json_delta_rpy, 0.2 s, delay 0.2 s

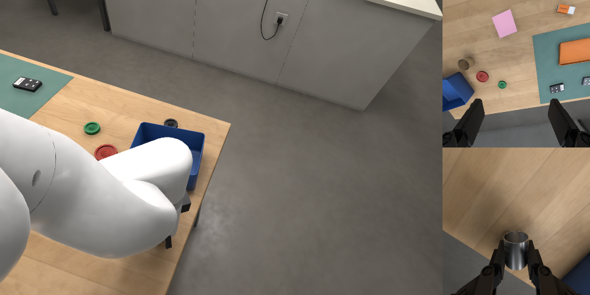R 376 -385 46, -8 6 -99, 61 79 0, 31. L 390 46 299, 0 0 -100, 0 100 0, 89. Camera 214 -540 646, 58 19 -79, 48 -87 14

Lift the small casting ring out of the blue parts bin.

{"right": {"position": {"x": 0.2, "y": -0.7, "z": -2.0}, "grip": 0.49}, "left": {"position": {"x": 0.1, "y": 0.2, "z": 0.0}}}
